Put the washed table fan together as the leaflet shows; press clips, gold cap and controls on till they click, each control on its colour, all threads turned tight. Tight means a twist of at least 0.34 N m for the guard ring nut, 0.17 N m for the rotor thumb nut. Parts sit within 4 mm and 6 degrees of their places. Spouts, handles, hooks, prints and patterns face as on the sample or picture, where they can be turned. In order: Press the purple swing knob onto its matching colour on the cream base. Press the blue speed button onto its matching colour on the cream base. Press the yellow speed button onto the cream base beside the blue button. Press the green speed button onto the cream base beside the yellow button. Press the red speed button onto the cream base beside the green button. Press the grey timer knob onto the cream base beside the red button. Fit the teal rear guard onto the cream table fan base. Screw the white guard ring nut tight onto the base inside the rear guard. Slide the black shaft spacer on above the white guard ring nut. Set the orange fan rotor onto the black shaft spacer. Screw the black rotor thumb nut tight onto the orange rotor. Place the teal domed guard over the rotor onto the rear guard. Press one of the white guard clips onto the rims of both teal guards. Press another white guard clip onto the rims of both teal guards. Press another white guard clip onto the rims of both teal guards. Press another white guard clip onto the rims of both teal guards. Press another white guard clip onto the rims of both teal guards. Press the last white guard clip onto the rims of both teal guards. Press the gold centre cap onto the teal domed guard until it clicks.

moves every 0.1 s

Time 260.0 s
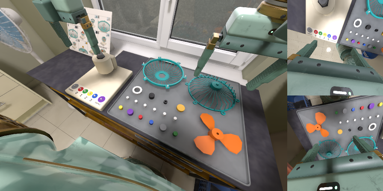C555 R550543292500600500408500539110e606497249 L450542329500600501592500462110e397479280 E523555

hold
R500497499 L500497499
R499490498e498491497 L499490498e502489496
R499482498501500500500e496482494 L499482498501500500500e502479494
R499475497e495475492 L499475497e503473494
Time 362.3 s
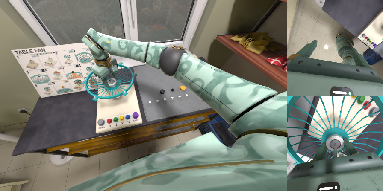C555 R457598342500600500448500415055e526548320 L383545254500600500582500558110e387492182 E482555

hold
hold
hold
R500499500501500500511
hold
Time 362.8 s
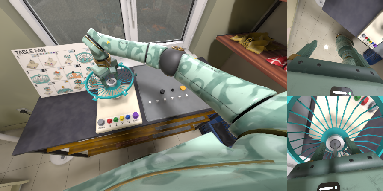C555 R457598342500600500439500421066e526549320 L383545254500600500582500558110e387492182 E482555

hold
hold
R500500500500488501500
R500500499500467500500
R500499499501452500500
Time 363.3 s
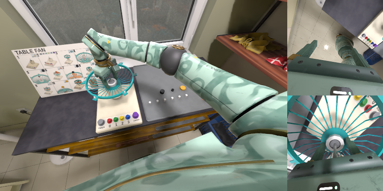C555 R457598342500600501465500406066e526548320 L383545254500600500582500558110e387492182 E482555

R500499500501446500500
R501500500500446500500
R501500500500446500500
R500499500500446500500
R500499500501445500500
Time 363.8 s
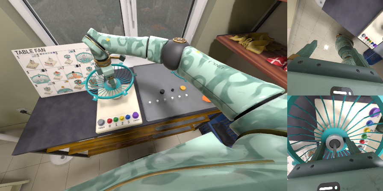C555 R457598342499600500558501419066e526543321 L383545254500600500582500558110e387492182 E482555

R500499499501446500500
R501499500501446500500
R500499500500446499500
R500500500500446499500
R500500499501445500500
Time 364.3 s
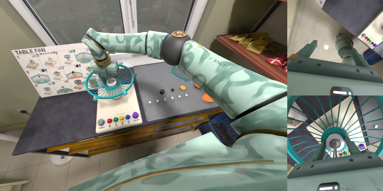C555 R457598342500600500600500503066e526539321 L383545254500600500582500558110e387492182 E482555

R501499499501445500500
R501499500500445500500
R500499500500446500500e499498500
R500499500500446500500
R500500500500445500500
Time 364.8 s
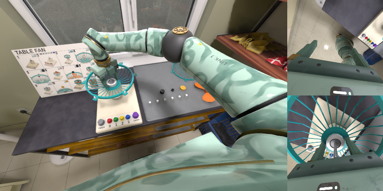C555 R457598342500600500554500584066e526536321 L383545254500600500582500558110e387492182 E482555

R500499500501445500500
R500499499501445500500
R501500499500446500500
R500500500500446500500
R500500500500445500500
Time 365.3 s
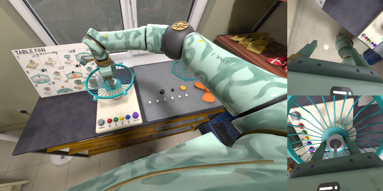C555 R457598342499600500469499595066e526533321 L383545254500600500582500558110e387492182 E482555

R500499500501445500500
R501499499501446500500
R501499499500445500500
R500500500500445499500
R500500500500445499500
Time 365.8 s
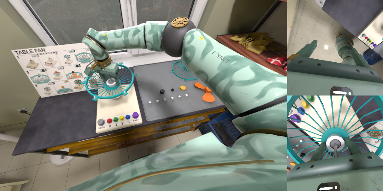C555 R457598342500600500401500517066e525531320 L383545254500600500582500558110e387492182 E482555

R500499500501457500500
R500499499500478500500
R500499500500494500500
hold
R501500500500501500460
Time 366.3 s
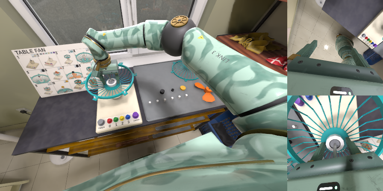C555 R457598342500600500401500487065e525530320 L383545254500600500582500558110e387492182 E482555

R501499499500501500460
R500499499500500500460
R500499499500500500490
R500500499500500501490
R500501499500500500490
R500501499500512500500
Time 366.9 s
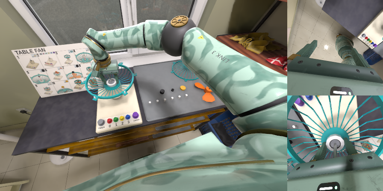C555 R457598342500600501401500489055e524530320 L383545254500600500582500558110e387492182 E482555

R500501499500533501500
R500501499500549501500e503507502
R500501499500554501500
R500501499499555501500
R500501499499556501500
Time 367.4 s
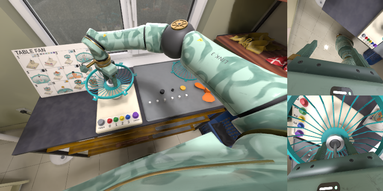C555 R457598342500600501427500568055e525532321 L383545254500600500582500558110e387492182 E482555

R500501499500556501500
R500501499500555501500
R501501499500555501500
R501501499500556501500
R501501499500556501500
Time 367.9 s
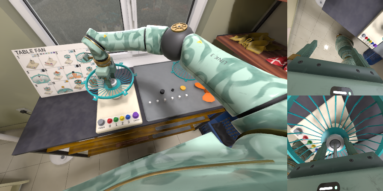C555 R457599342500600500516500599055e525534321 L383545254500600500582500558110e387492182 E482555

R501501499500556501500
R501500499500555501500e504510502
R501500499500556501500
R500500498500556501500
R500500498500556501500
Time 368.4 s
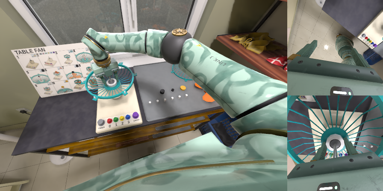C555 R457598342500600500591499541055e526537321 L383544254500600500582500558110e387491181 E482555

R500500498500555501500
R501500498500556501500
R500500498500555501500
R500500498500555501500
R500500498500555501500
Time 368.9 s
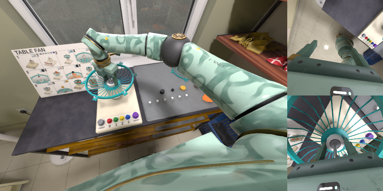C555 R457598342501600500585500447055e526540321 L383544254500600500582500558110e387491181 E482555

R500500498500556501500
R500500499500556501500
R500500499500556501500
R500500499501555501500e502512499
R500500499501555501500
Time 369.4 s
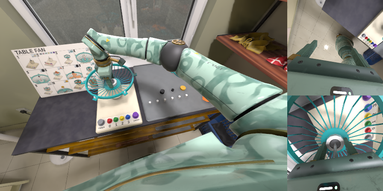C555 R457599342500600500502500400055e526544320 L383545254500600500582500558110e387492181 E482555

R500500499501555501500
R500500499501555501500
R500499499501543501500
R500499499501522501500
hold
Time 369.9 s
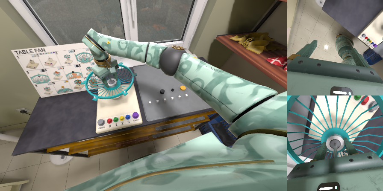C555 R457599342500600500438500422055e526548320 L383545254500600500582500558110e387492182 E482555

hold
R500499499501500500511
hold
hold
R500500500500499501500
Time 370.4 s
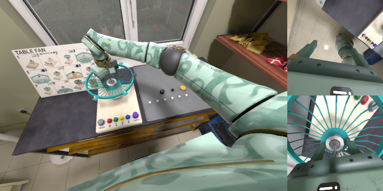C555 R457599342500600501438500422066e526548320 L383545254500600500582500558110e387492182 E482555

R500500500500496501500
R501500500500478500500
R501499500501458500500
R501499500501447500500
R500499500500446500500
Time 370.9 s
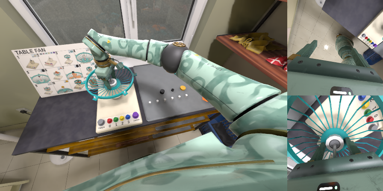C555 R457599342499600501493501400066e527546321 L383545254500600500582500558110e387492182 E482555

R500499500500446499500
R500500499501446499500
R500500499501445500500
R501500500500446500500
R501499500500446500500
